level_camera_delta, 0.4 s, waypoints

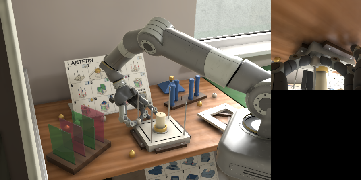R 8 756 1214, 42 84 -35, 63 1 77, 19, tips 0 -24 158, 30 99 174, 0 19 160, -30 99 174. Base. Camera 793, 0 44 90, 100 1 0

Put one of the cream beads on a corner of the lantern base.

R500499500500500500502t500498500i500502499m500502500r500502499
